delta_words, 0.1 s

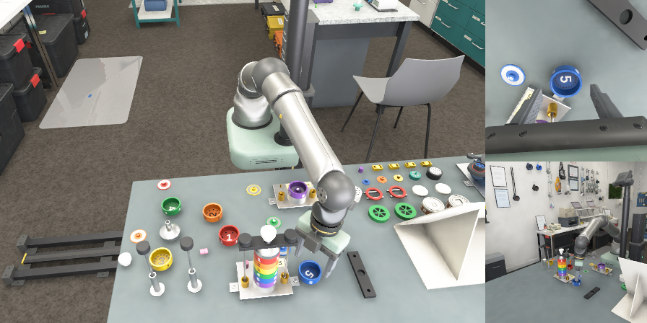R 165 729 456, -10 99 -10, 72 0 -70, 71. Camera 789, 0 66 75, 100 0 0

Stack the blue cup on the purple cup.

R left 1 down 22 near 1
